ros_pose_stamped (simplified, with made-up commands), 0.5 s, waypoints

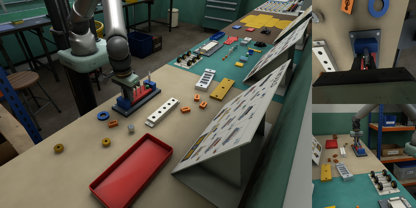R 573 -167 52, 0 11 -99, -100 0 0, 15. Camera 1042 -588 516, -48 62 -63, 79 61 0
pose: {position: {x: 0.5728, y: -0.1669, z: 0.0523}, orientation: {x: -0.706, y: 0.706, z: 0.038, w: 0.038}}
gripper: {position: 0.0149}

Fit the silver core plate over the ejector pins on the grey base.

pose: {position: {x: 0.5728, y: -0.1669, z: 0.0513}, orientation: {x: -0.703, y: 0.709, z: 0.038, w: 0.038}}
gripper: {position: 0.0258}
